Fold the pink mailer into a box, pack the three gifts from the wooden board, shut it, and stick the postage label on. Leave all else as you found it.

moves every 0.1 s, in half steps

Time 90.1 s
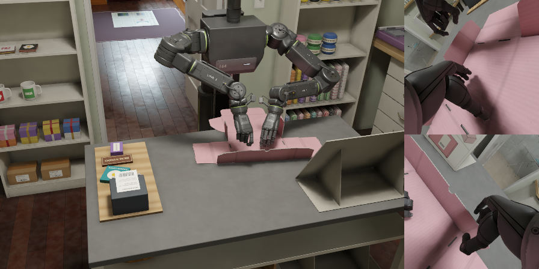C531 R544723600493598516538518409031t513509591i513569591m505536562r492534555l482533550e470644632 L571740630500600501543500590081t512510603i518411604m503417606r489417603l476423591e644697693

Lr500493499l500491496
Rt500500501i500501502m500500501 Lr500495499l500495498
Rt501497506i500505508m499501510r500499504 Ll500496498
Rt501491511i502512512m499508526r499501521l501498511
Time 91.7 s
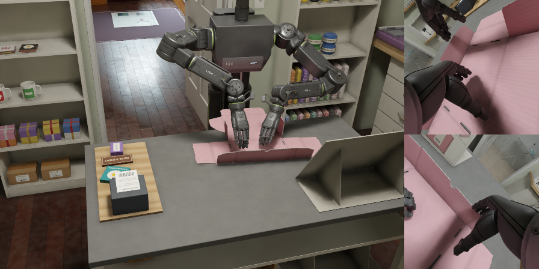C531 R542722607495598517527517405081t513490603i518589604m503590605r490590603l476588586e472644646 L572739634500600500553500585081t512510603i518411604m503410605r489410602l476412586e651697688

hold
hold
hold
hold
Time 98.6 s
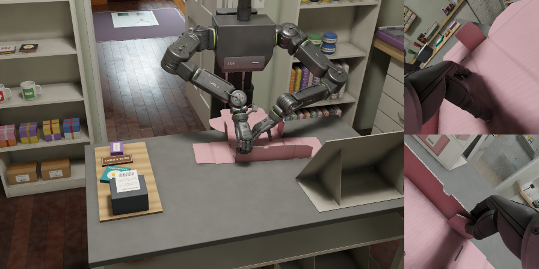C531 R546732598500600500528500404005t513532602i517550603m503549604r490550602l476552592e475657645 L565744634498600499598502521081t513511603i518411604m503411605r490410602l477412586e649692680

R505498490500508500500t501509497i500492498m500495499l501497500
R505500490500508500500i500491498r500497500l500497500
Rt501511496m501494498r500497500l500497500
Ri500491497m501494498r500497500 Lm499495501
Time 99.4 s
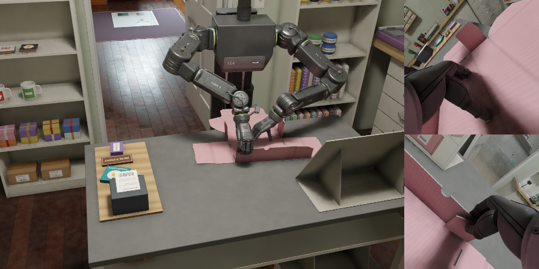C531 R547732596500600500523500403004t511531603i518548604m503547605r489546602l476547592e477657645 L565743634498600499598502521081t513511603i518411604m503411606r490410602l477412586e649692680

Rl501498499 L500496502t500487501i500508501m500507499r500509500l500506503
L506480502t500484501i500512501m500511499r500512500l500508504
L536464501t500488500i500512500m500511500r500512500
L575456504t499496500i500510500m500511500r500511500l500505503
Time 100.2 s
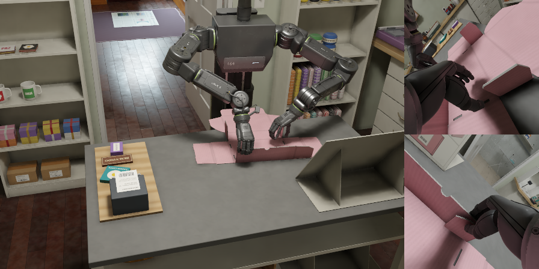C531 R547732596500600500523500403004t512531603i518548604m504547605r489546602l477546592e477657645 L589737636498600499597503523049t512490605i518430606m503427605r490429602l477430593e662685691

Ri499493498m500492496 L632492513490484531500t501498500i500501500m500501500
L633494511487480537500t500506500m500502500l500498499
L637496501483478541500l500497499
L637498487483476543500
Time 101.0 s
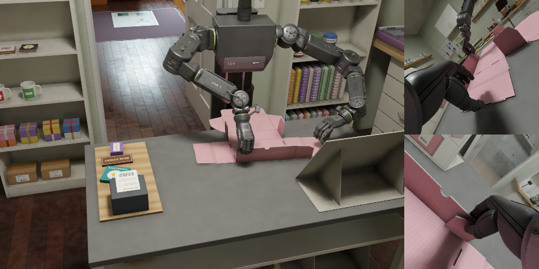C531 R547731596500600500523500403004t512530604i517548605m502546604r490546602l477546592e477657645 L630737631456587478578549539049t513492604i518430606m503429605r490429602l478430593e673686717

R498454502t501509497i500496498m501493496 L502520494
R496454502m501494497 L484512499
R498466502t501505498i500499499m501496498r500501500 L472504498
Rt501506498i500498500 L464500497
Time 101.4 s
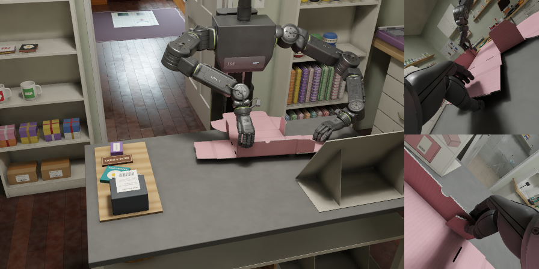C531 R547724596500600500523500403005t512530603i517548604m503546604r490546602l477545592e475653645 L627739630456587477577550540049t513492604i518430606m503429605r490429602l478430593e672687716

Rt501508498r500499500 L459500495
R498500500i500496499m501495497r500499500 L460498497
R498514502t501509497i500495498m501494497e508504497 L470498498
R498530504t501510497e512514495
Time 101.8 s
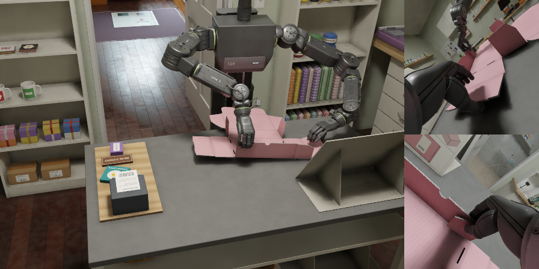C531 R547725596499600500523500403005t512530604i517548605m504546604r490546602l477545592e476653645 L622739629456587477577549540054t512496604i518430606m503429605r490429602l478430593e671688715

R500542504t502513496i500493498m500492497r500499500l500499500e512522495 Lt501495500
R502544504m500491496e512528495 Lt501494501
R502534504e508520497 Lt501493501
Rt502510496i500495498m501492496r500498499l500499500 Lt501492501l499497499
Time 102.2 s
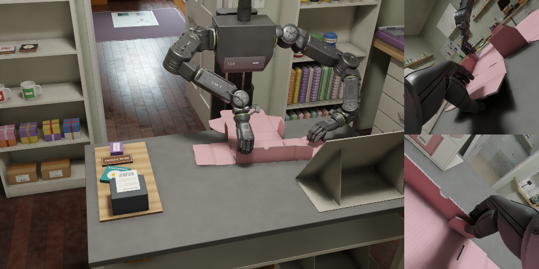C531 R547732596499600500523500403004t511530604i517547605m503546605r490546602l477545592e477656645 L622739629456587477577549540052t512494605i518430606m503429605r490429602l478430593e671688715

Rt502508497i500497499m501494497
Rt502506498i500499499m501495498r500499500 Lt501493500
Ri500499500
Rt502506499m500497499
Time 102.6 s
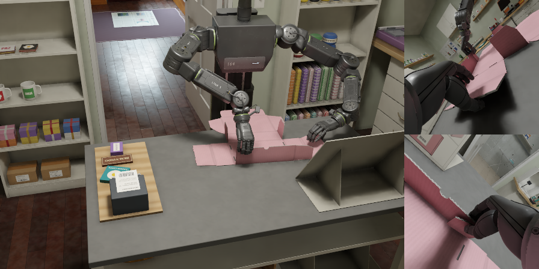C531 R547732596499600500523500403005t511529604i517548605m504546605r489545602l477544592e477657645 L622739629456587477577550540049t513491605i518430606m503429605r490429602l478430593e671689715

Rt500502500i500499500m500499500
Rt500499500i500500499m500501500r500500499l500501500
Ri500501500r500502499l500502500
Rt501498500i500502500m500502500r500503500l500503500
R498500502t501498499i500503500m500502499r500503500l500503500 Lt501498500
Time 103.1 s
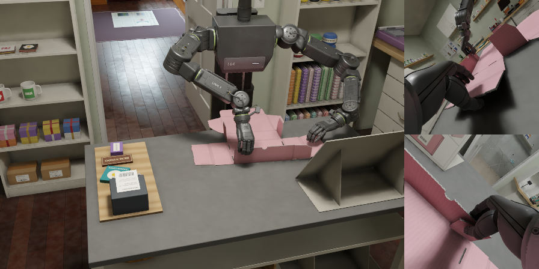C531 R547732596500600500523500403009t511527604i517549605m503548605r489547601l477546592e477657645 L621739629456587477577550540047t513489605i518430606m503429605r490429602l478430593e671689715

Rt501495500i500506500m500508500r500507500l500507500
Rt501488500i500513500m500512499r500511500l500512500 Lt500501500
Rt502481500i500516500m500517500r500515501l500520500
Rt502475498i500518500m500517500r500517501l498521500
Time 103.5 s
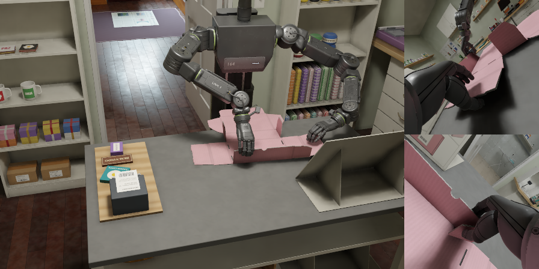C531 R547732596500600500523500403033t512516604i517562605m503560604r489558602l477559592e477657645 L621739629456587477577550540047t513489605i518430606m503429605r490429602l478430593e671689715

Rt501480499i500517500m500519500r500520501l499519499 Lt500501500
Rt500485500i500517500m500519500r500516500l501515496 Lt500502500
Rt500489500i500516499m500518500r500520499l502513495 Lt499502500
Rl501511495
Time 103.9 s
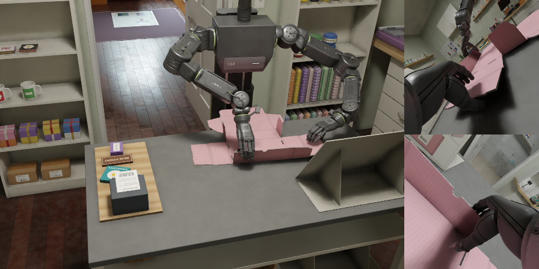C531 R547732596500600500523500403079t512492604i517584605m503584605r489581603l477581589e477657645 L621739629456587477577550540049t513491605i518430606m503429605r490429602l478430593e671689715

Rm500506500 Ll499497499
Rr500503500l499503498
R496498502i500501500
R495498506500498500500 Ll500498499
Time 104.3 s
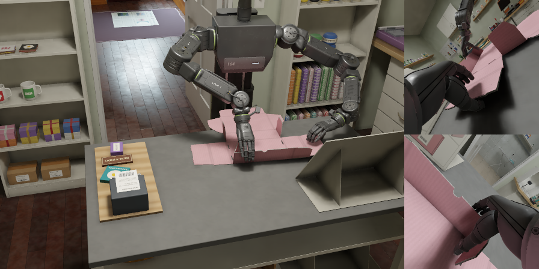C531 R547732596500600500523500403081t513489603i517589604m503589605r489590602l477586587e477657645 L621739629456587477577550540050t512492605i518430606m503429605r490429602l477430593e671689715

R491498509500496500500 Ll499497499
R489498511500494500500
R487496511500492500500
R489496513500492500500
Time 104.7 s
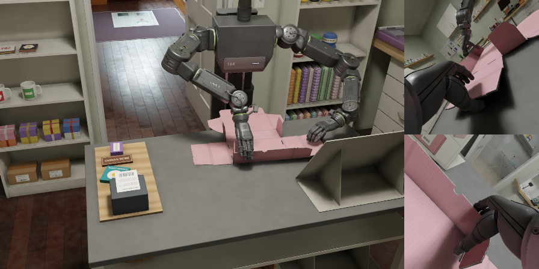C531 R546732597499600500526500403081t513489603i517590604m503589605r489590602l477585587e475656645 L621739629456587477577550540050t512492605i518430606m503429605r490429602l477430593e671689715

R487496513500492500500
R481496512500492500500
R475494512500492498500 Lt501500500
R473494510500494498500
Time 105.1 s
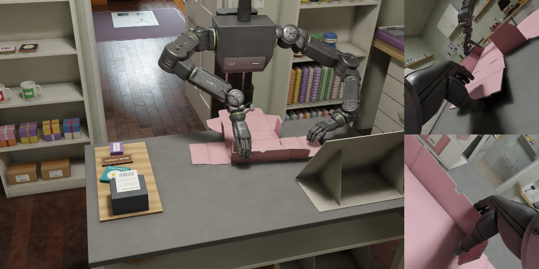C531 R543731599500600500531500405081t513489603i517590604m503589605r489590602l477585587e471656647 L621739629456587477577550540050t512492605i518430606m503429605r490429602l477430593e671689715

R471494510500494500500
R471494510500492500500
R471492510500492500500
R475478508500488500500
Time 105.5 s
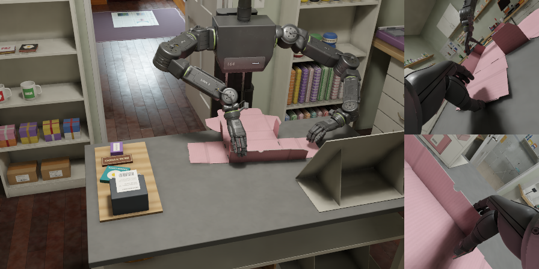C531 R539730601500600500535500406081t513489603i517590604m503589605r489590602l477585587e466655649 L621739629456587477577550540050t513492605i518430606m503429605r490429602l477430593e671689715

R478462506500486500500e475470514
R482450503500484500500e479464514
R489448509500480500500e483462513
R515458535502464500500
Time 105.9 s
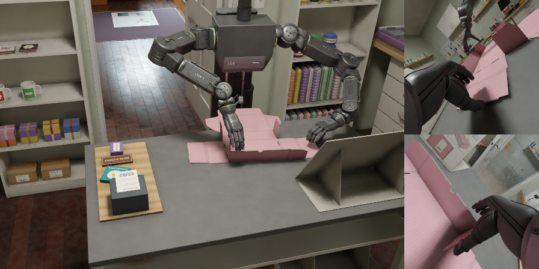C531 R536723602500600500544500410081t513489603i517590604m503589605r489590602l477585587e462650652 L621739629456587477577550540050t513492605i518430606m503429605r490429602l477430593e671688715

R546470567502444502500
R567478587502430502500
R576482596502424502500
R582486596502424502500e539472487
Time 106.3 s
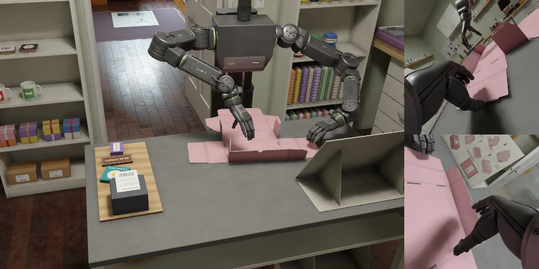C531 R545719614498600500573501432081t513489603i517590604m503589605r489590602l477585587e463645652 L621739629456587477577550540050t513492605i518430606m503429605r490429602l477430593e671688715

R584490593502424502500e555474481
R591502585502424502500
R600512574502422500500
R607528556502424500500
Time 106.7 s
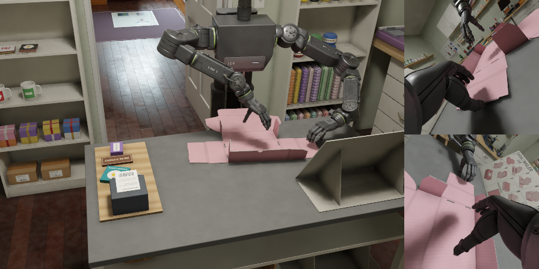C531 R561718628497600500596503472081t513489603i517590604m503589605r489590602l477585587e473642648 L621739629456587477577550540050t513492605i518430606m503429605r490429602l477430593e671688715

R610540541502432500500
R607554529502454500500
R600566524e605560481
R578586518500492498500e592556491
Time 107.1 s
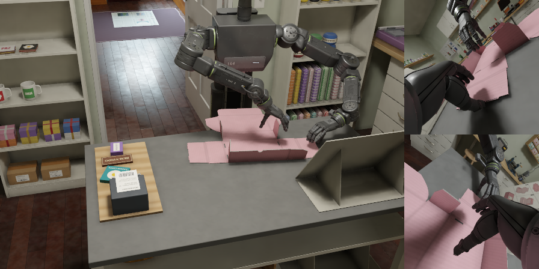C531 R580727634496600500600504503081t513489603i517590604m503589605r489590602l477585587e491653642 L621739629456587477577549540050t513492605i518430606m503429605r490429602l477430593e671688715

R551596514 Le500500496
R527574508
hold
hold
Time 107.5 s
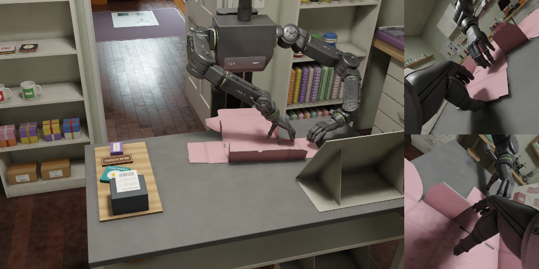C531 R587740635496600500600504504081t513489603i517590604m503589605r489590602l477585587e500660642 L621739629456587477577550540050t513492605i518430606m503429605r490429602l477430593e671688715

hold
R498500502
R498498502t500503501i500497501m500497500r500497500l500497502
R496490502500496500500t500505501i500495501m500494500r500495500l500495503 L502498502496502504500
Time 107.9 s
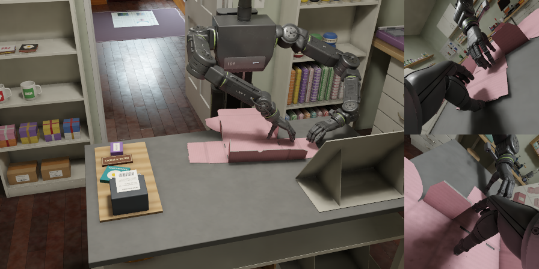C531 R587740635497600500600503504081t513491604i517588605m503588605r489588602l477584588e500660642 L621739629456587477577550540050t513492605i518430606m503429605r490429602l477430593e671688715

R496480502500494500500 L508496501495502510500
R496472504500492502500t500505500i500494500m500494500r500496500l500496502 L512494501493502515500e490524503
R497470506500492502500t500506500i500494500m500494500r500496500l500495502 L512494501491502515500e486532505
R497472512500490502500t500506500i500495500m500494500r500496500l500495502 L512496503491502515500t499500500
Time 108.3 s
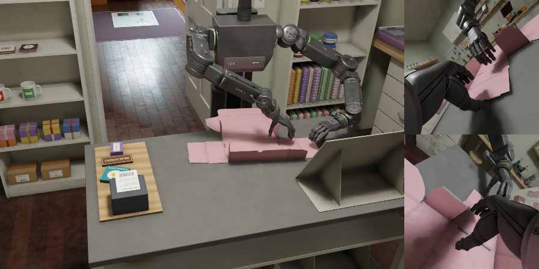C531 R586736635496600499600504508070t513498604i517580605m503580605r489583602l477577591e499659642 L624738629449582474573558536050t513492605i518430606m503429605r490429602l477430593e670691716

R495476518500490502500t500506500i500494500m500495500r500496500l500495501 L512496503491502515500
R496482524500490502500t500506500i500494500m500495500r500496500l500495500 L514494501491502515500
R494488529500492500500t500506500i500495500m500495500r500495500l500496500 L512496501493502515500e486528497
R494494531500492500500t500506500i500494500m500495500r500496500l500496500 L508496501495502510500
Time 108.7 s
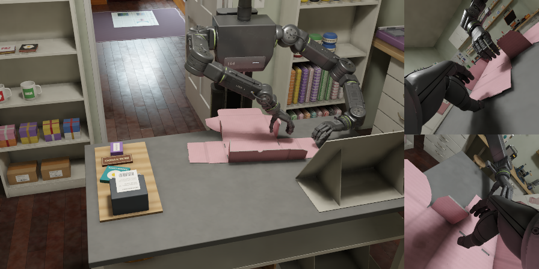C531 R586733639495600499599505514056t513505604i517573605m503574605r489577602l477571592e498657642 L626738629441576471568566533050t512492605i518430606m503429605r490429602l477430593e668695716

R494496531500492502500t500506500i500495500m500495500r500495500l500495500
R495498533500492502500t500505500i500495500m500495500r500495500
R495498533500490502500t500505500i500495500m500495500r500495500l500496500
R497498532500490502500t500505500i500495500m500495500r500495500l500495500
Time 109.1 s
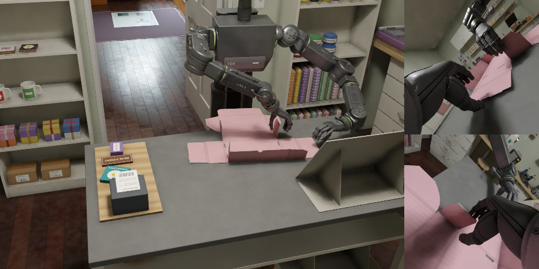C531 R585733644494600499598506519044t513511604i517567605m503568605r490571602l477565592e498656642 L626738629440574471567567532050t512492605i518430606m503429605r490429602l477430593e668697716

R496498530500490502500i500495500m500495500r500495500l500495500
R496500530500492500500t500504500i500495500m500495500r500495500l500495500
R494500531500492500500t500504500i500495500m500495500r500495500l500495500
R496498522500494500500t500504500i500495500m500495500r500495500l500495500
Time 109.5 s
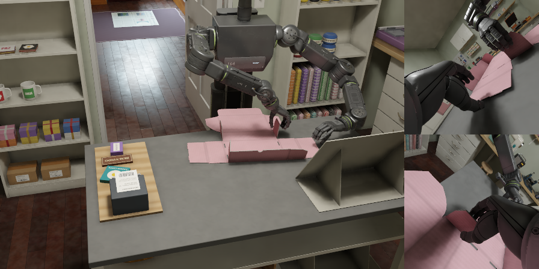C531 R585733649493600498597507524033t513516604i517561605m503562605r490565602l477559592e499656642 L626738629440574471567567532050t512492605i518430606m503429605r490429602l477430593e668697716

Rt500504500i500495500m500495500r500495500l500495500
Rt500504500i500495500m500495500r500495500l500495500
R498500502t500504500i500495500m500495500r500495500l500495500
Rt500504500i500495500m500495500r500495500l500495500
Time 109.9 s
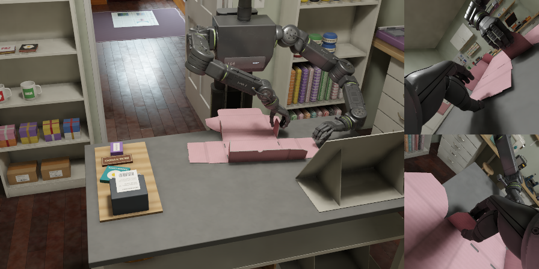C531 R585733650493600498597507525022t513520604i517555605m503556605r490559602l477553592e499656642 L626738629440574471567567532050t512492605i518430606m503429605r490429602l477430593e668697716

Rt500504500i500495500m500495500r500495500l500495500
Rt499504500i500495500m500495500r500495500l500495500
Rt499504500i500495500m500495500r500495500l500495500
Rt500504500i500495500m500495500r500495500l500495500
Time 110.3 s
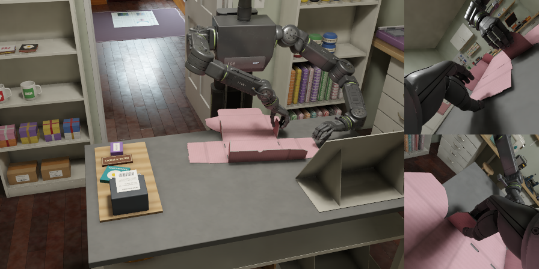C531 R585733650493600498597507525012t512525604i517549605m503550605r490553602l477546592e499656642 L626738629440574471567567532050t512492605i518430606m503429605r490429602l477430593e668697716

Rt500505500i500495500m500495500r500494500
Rt500505500i500495500m500495500r500494500
Rt500505500i500495500m500495500r500494500
Rt500505500m500496500r500494500
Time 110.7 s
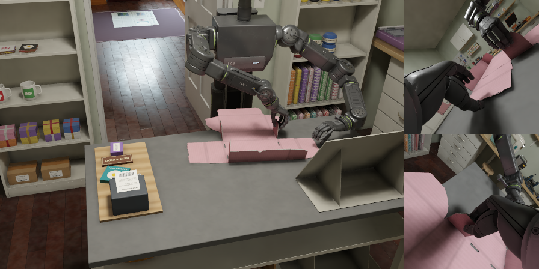C531 R585733650493600498597507525002t513530605i517544606m503544605r490546603l477544592e499656642 L626738629440574471567567532050t512492605i518430606m503429605r490429602l477430593e668697716

Rt500501500m500499500r500494500l500499500
Rt501507498i500495498m500499499r500493500l500496500
Rt501514494i500491496m500498498
Rt502518492i499490495m500497497
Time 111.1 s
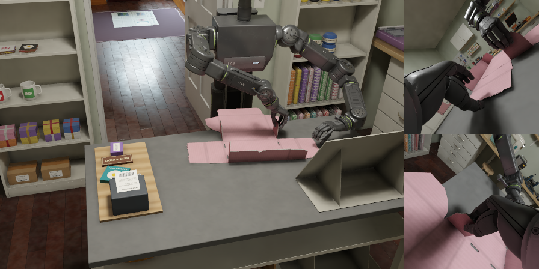C531 R585733650493600498597507525000t513531604i518543606m503542604r489540603l477540592e499656642 L626738629440574471567567532050t512492605i518430606m503429605r490429602l477430593e668697716

R498496502m500497498r501496498
R498488502i499488496m500496499
R498478502t501516494
R498472502i499488495
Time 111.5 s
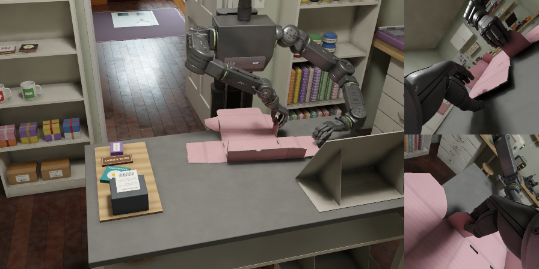C531 R585731650493600498597507525000t514531604i520542606m503541605r490539602l477540592e499655642 L626738629440574471567567532050t512492605i518430606m503429605r490429602l477430593e668697716

R496470502
R496478502
hold
R498496502
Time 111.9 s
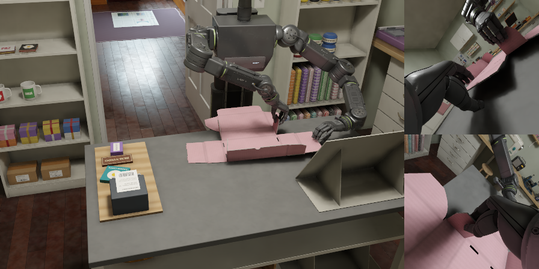C531 R585728650493600498597507525000t513531604i516543605m503541605r490539602l477540592e498653642 L626738629440574471567567532050t512492605i518430606m503429605r490429602l477430593e668697716

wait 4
L496498502
R496496502 L494496502
hold
hold
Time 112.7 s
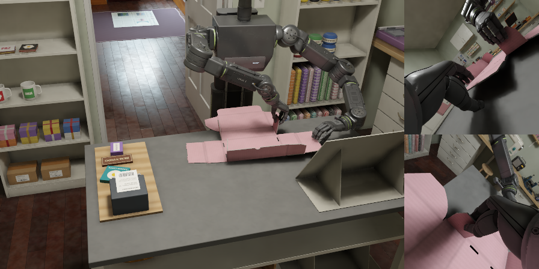C531 R585727650493600498597507525000t513531604i516543605m503541605r490539602l477540592e497653642 L626737629440575471567567532050t512492605i518430606m503429605r490429602l477430593e668697716

hold
R498504502 L480500500
R498508502 L464500497e486520499
L452500496e482528499
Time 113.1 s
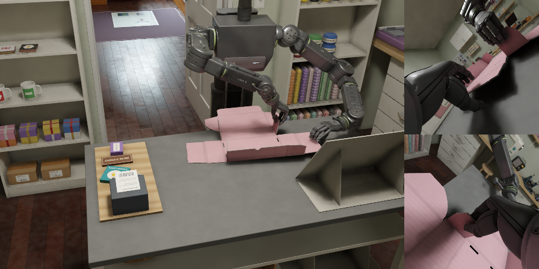C531 R585728650493600498597507525000t513531604i516543605m503541605r490539602l477540592e498654642 L622737628440575471567567532050t512492605i518430606m503429605r490429602l477430593e667698716

R498504502t500517493m501497498r500498499 L452498496e480530502
R498508502 L466498499e486522501
R498512502
R498518502e506508500 L494498502
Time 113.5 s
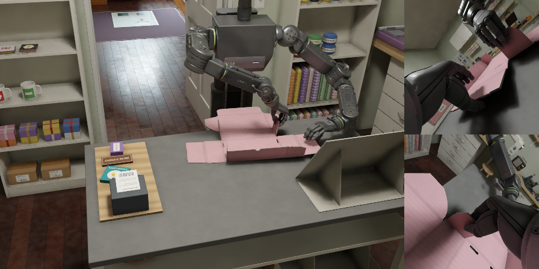C531 R585730650493600498597507525000t512532604i516543605m503541604r489539603l477540592e498654642 L617738628440575471567567532050t512492605i518430606m503429605r490429602l477430593e665702717

R498518502e506508500
Re504506500
R496506502 Lt501499500
R496502502
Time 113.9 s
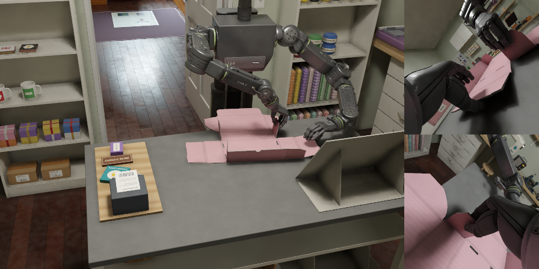C531 R585732650493600498597507525000t512532604i516543605m503541604r489539603l477540592e499655642 L617738628440574471567567532050t512493605i518430606m503429605r490429602l477430593e664702717

hold
hold
L492496501497500508500
L488494499491500517500
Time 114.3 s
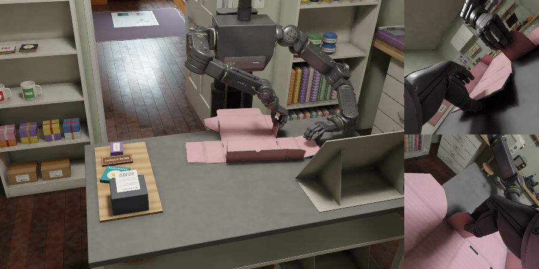C531 R585732650493600498597507525000t512532604i516543605m503541604r489539603l477540592e499655642 L617737628438573470565569531050t513492605i518430606m503429605r490429602l477430593e664702717

L484492499488502523500e466546499
L484492499488502525500e460550497
Le468538497
L492498501497500508500l500498499
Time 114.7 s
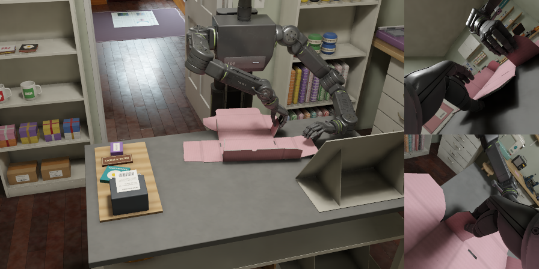C531 R585732650493600498597507525000t512532604i516543606m503542605r489539603l477540592e499655642 L614736627429563467557578526050t512492604i518430606m503429605r490429602l477430593e659709717

Rr501496498 Ll500497499
hold
Lt501498500
Rt500512496i500491497m500498499r501498499
Rt500504499i500497499m500499500r501499500
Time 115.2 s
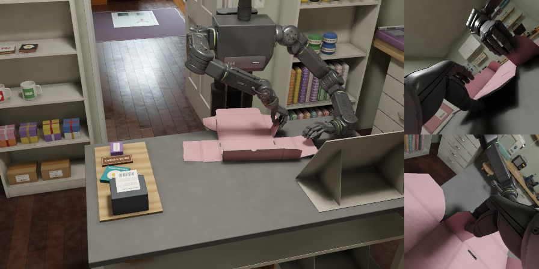C531 R585732650493600498597507525000t512532604i516544606m503542605r489539603l477540592e499655642 L614736627429562467556578526050t512492604i518430606m503429605r490429602l478430593e658710717

Rt500499500i500501500m500501500r500501500l500501500
Rt500499500i500502500r500502500l500502500
Rt500500499i500503500m500503500r499503500l500503500
Rt500499499i500506501m500503500r500503500l500503500
